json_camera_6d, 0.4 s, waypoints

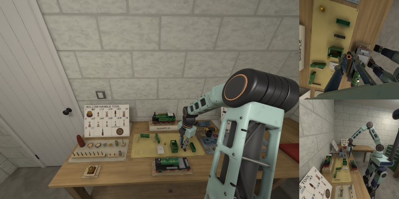R 235 315 704, 1 87 49, 53 41 -74, 18. Base. Camera 759, 0 -88 -48
{"arm": {"position": [0.235, 0.315, 0.704], "rotation": [0.847, -0.269, 0.459, 0.531, 0.408, -0.742], "gripper": 0.018}, "base": [0.000, 0.000, 0.000]}

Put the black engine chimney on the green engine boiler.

{"arm": {"position": [0.131, 0.319, 0.651], "rotation": [0.384, -0.448, 0.807, 0.923, 0.180, -0.339], "gripper": 0.009}, "base": [0.000, 0.000, 0.000]}
